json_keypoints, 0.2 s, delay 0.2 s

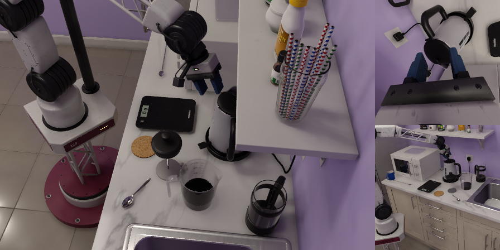R 706 277 311, 43 16 -89, -80 -39 -46, 46. Camera 1269 -273 1081, -49 40 -77, 63 78 0
{"arm": {"points": [654.0, 257.8, 417.2, 732.4, 289.4, 325.9, 679.8, 263.7, 295.6]}}

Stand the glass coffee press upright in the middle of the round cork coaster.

{"arm": {"points": [739.7, 200.5, 396.2, 826.6, 219.3, 309.2, 769.0, 227.8, 278.4]}}
